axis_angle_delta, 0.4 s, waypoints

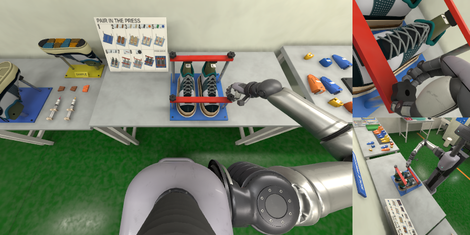R 458 -285 932, 0 1 -100, 95 32 0, 28, tips 13 18 104, 20 59 105, 5 59 105, -8 36 47. Base. Head 0 66. Camera 110 -2 1448, 41 0 -91, 0 -100 0

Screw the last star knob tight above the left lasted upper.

position: 0.0 0.0 -0.1; rotation: 0.00 -0.05 -1.00 8.6; gripper: 1.4; thumb: 0.5 3.8 -1.6; index: -0.3 -2.0 -0.7; middle: -0.1 -2.0 -0.9; ring: 0.0 0.0 0.0
base: 0.0 0.0 0.0
head: 0.1 -0.1
